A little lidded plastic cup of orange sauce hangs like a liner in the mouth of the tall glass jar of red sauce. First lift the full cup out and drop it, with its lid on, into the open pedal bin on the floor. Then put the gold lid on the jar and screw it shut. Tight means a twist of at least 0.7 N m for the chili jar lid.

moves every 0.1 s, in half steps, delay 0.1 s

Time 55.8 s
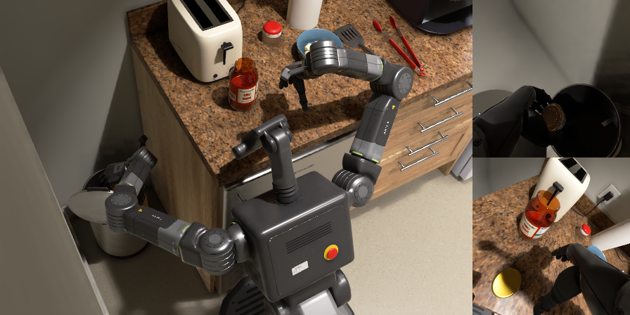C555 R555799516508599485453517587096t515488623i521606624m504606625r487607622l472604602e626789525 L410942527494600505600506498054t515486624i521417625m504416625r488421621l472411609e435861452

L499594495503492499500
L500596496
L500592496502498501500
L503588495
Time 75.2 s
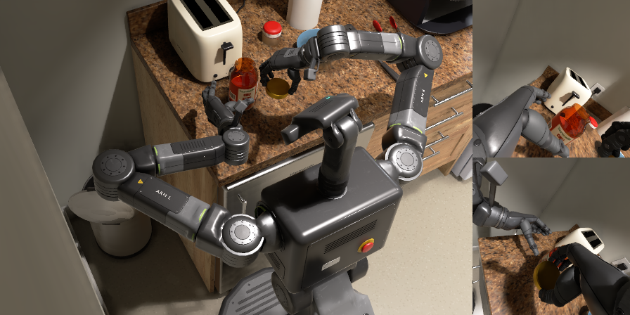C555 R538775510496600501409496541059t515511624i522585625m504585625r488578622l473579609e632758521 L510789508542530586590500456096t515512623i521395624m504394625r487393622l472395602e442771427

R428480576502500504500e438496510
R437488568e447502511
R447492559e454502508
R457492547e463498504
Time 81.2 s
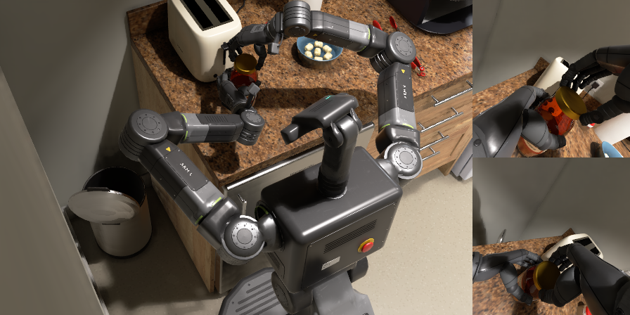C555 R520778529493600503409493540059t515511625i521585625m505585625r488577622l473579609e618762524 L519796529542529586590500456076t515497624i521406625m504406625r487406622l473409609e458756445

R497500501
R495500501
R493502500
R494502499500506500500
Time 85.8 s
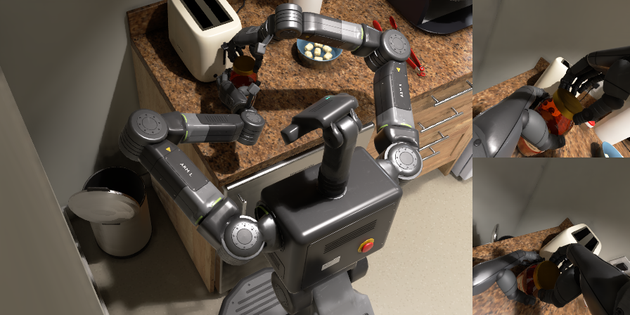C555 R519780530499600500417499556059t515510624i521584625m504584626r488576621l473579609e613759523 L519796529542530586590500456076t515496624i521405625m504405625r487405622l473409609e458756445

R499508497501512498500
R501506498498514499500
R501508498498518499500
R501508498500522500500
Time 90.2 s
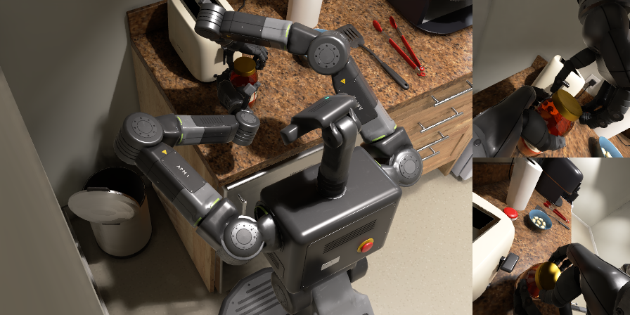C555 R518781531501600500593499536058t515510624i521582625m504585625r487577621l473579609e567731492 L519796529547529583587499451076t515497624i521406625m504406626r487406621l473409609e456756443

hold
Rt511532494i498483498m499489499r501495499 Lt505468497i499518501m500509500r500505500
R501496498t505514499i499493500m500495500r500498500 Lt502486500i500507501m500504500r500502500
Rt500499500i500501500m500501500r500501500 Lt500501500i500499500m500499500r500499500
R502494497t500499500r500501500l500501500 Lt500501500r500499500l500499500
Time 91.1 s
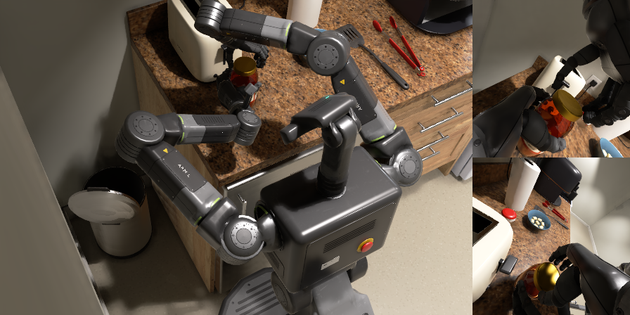C555 R518777531501600500594499535065t515507624i521586625m504588626r487580621l472583609e566729489 L518796529546529584588499452083t514501624i521403626m504403626r487403621l473408608e458752443

R504452498500476500500t500489500i500511500m500511500r501515500l500513497 L475480451t501512499r500494500l499490495e494448459
R503456499500470500500t500493500i500507500m500507500e522484501 L470480441i500495499r500494500e476466446
R503456499500468500500i500502500m500502499e527486509 L468478440t500503499l499493496e474470441
R503462499500472500500m500499499r500502500e524488510 L472478444e476474442
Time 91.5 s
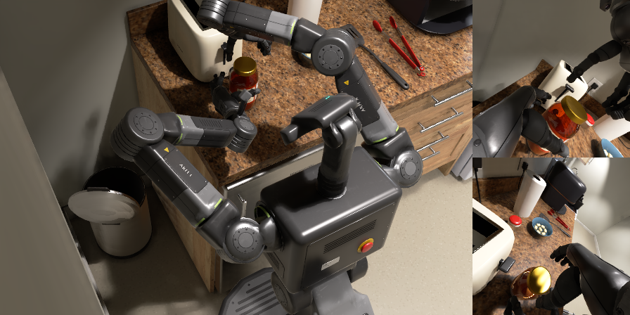C555 R518768531501600500586499551086t515497624i521597625m504598626r488596621l472596606e570725488 L513792518545529584588499453096t515512623i521396625m504394626r487394622l472400604e454743433

R503474499502482501500e515494506 L477482452
Rm500499500e505498503 L482484459
L491492476r501500500
hold
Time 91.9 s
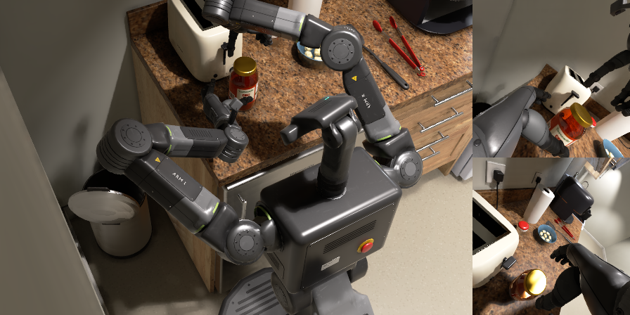C555 R518764531501600501580499560085t515497624i521596625m504597625r488597621l472597606e572724489 L508789509545529584588499453096t515513623i521395624m504394626r487393621l473399604e450741424

hold
hold
hold
hold
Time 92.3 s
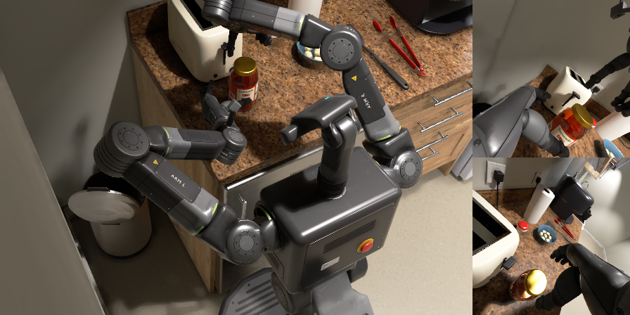C555 R518764531501600501580499560085t515497624i521596625m504596625r488597621l472597606e572724489 L508789509545529584588499453096t515513623i521395624m504394626r488393621l473399604e450741424

hold
Le495512501
R504498500
hold
hold
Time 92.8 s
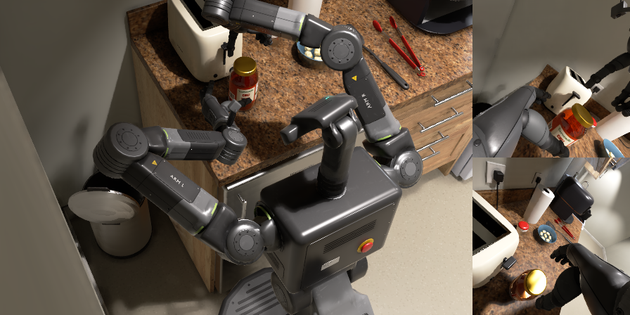C555 R518764531501600501580499560085t515497624i521596625m504596625r488597621l472597606e572724489 L508789509545529584588499453096t515513623i521395624m504394626r488393621l473399604e449742424

hold
R504498498
hold
hold
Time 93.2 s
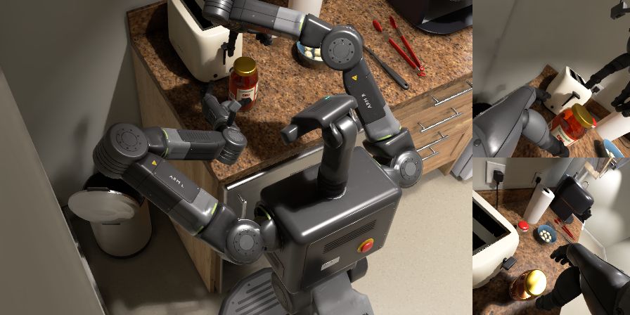C555 R518764531501600501580499560085t515497624i521596625m504596625r488597621l472597606e572724489 L508789509545529584588499453096t515513623i521395624m504394626r488393621l473399604e449742424

hold
hold
hold
hold
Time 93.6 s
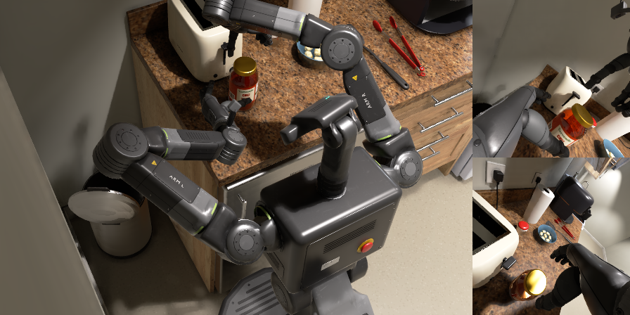C555 R518764531501600501580499560085t515497624i521596625m504596625r488597621l472597606e572724489 L508789509545529584588499453096t515513623i521395624m504394626r488393621l473399604e449742424

done
